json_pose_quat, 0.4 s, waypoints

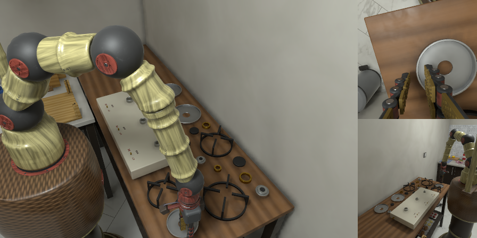R 467 -272 61, -1 0 -100, -2 100 0, 25. Base. Camera 310 -748 1008, 20 73 -66, 96 -27 -1
{"arm": {"position": [0.467, -0.272, 0.061], "rotation": [0.003, 0.012, -1.000, -0.001], "gripper": 0.025}, "base": [0.000, 0.000, 0.000]}

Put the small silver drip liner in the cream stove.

{"arm": {"position": [0.467, -0.272, 0.060], "rotation": [0.001, 0.012, -1.000, -0.002], "gripper": 0.023}, "base": [0.000, -0.001, 0.000]}
